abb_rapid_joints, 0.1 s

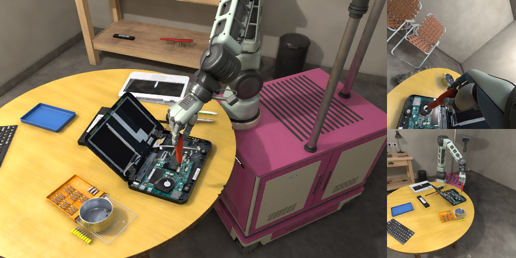R joints 10 1 57 119 -55 31 72, 683 284 949, 17 1 -99, 95 27 16, 3, tips 13 32 104, 16 61 108, 5 34 54, -8 32 49, -18 32 45. Camera 917 862 1523, -32 -68 -66, -91 42 0
MoveAbsJ [9.8,1.5,57.5,118.7,-55.0,31.4,72.1], vmax, fine, tool0;
g_MoveTo 3.1;
Set_thumb [13.3,32.1,104.1];
Set_index [16.1,61.3,107.9];
Set_middle [4.9,34.3,53.9];
Set_ring [-8.1,31.8,49.4];
Set_little [-17.6,32.0,45.4];

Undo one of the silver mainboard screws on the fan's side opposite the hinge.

MoveAbsJ [9.6,1.6,57.5,118.8,-55.5,31.5,72.6], vmax, fine, tool0;
g_MoveTo 0.0;
Set_thumb [14.8,44.8,99.5];
Set_index [16.2,47.7,105.5];
Set_ring [-8.3,31.7,49.7];
Set_little [-17.1,32.0,45.4];
